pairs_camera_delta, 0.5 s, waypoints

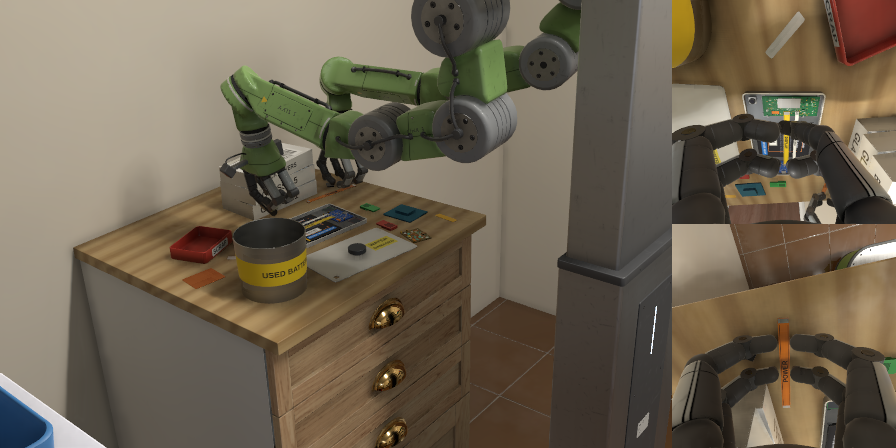R 15 -90 1933, 4 92 40, 61 29 -73, 11, tips 18 -13 131, 18 14 131, -18 14 131, -18 -14 130. L -125 -29 1666, 16 86 49, -64 -29 72, 0, tips 0 0 147, 18 -11 108, -18 -11 108, -18 11 108. Base. Camera 1628, -6 -91 -41

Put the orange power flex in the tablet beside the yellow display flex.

R: position x=+0 y=+17 z=+6 rotation rx=-0.1 ry=-0.3 rz=+0.6 grip=-1 thumb thumb_x=+0 thumb_y=+0 thumb_z=+0 index index_x=+0 index_y=+0 index_z=+0 middle middle_x=+0 middle_y=+0 middle_z=+0 ring ring_x=+0 ring_y=+0 ring_z=+0 | L: position x=+0 y=+0 z=+0 thumb thumb_x=+0 thumb_y=+0 thumb_z=+0 index index_x=+0 index_y=-1 index_z=+1 middle middle_x=+0 middle_y=+0 middle_z=+0 ring ring_x=+0 ring_y=+0 ring_z=+0 | base forward=+0 left=+0 turn_left=+0.0
